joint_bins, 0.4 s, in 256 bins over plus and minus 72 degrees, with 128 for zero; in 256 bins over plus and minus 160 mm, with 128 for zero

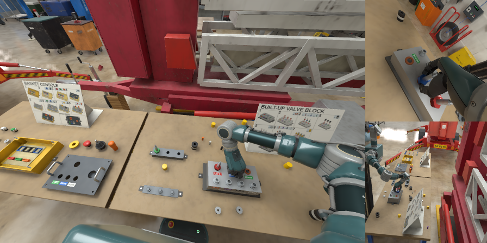R joints 73 40 -102 99 91 -104 -152, 392 -189 88, -3 -1 -100, -83 -56 3, 29, tips 15 25 124, 24 67 125, 7 69 125, -10 41 66, -21 39 60. Torso joints 830. Base. Camera 130 12 699, 64 13 -76, 19 -98 0

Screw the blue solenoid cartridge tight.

128 128 128 128 127 128 128 25 129 141 125 127 121 126 127 122 126 128 128 126 128 128 126 128 128 128 128
